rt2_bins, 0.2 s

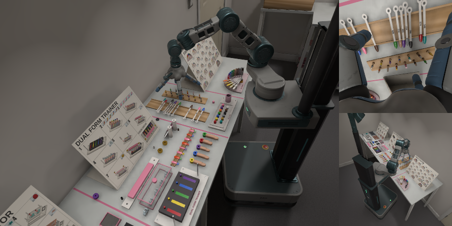R 550 -67 908, -1 0 -100, 23 -97 0, 141, tips 0 -80 158, 124 0 138, 0 80 157, -124 0 138. Base. Camera 405 1003 1721, 15 -72 -68, -99 -11 -10

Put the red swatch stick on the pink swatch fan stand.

0 161 136 115 128 128 87 30 128 128 128 128 128 128 128 128 128 128 128 128 128 128 128
